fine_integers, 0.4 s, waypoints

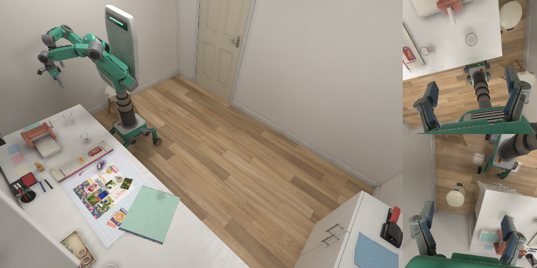R 345 -327 1119, 0 0 -100, 0 100 0, 116. L 473 24 1146, 0 0 -100, 0 -100 0, 116. Base. Camera 700 1708 2104, -52 -44 -73, -70 71 7
34511,-32658,111900,-9,-31396,-70,11600,47274,2433,114596,-31380,1,28,11599,0,0,0

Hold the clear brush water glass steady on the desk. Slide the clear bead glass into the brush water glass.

35532,-30427,110269,-1760,-30829,-1513,11600,47536,4142,113353,-31378,550,46,9899,1,18,0
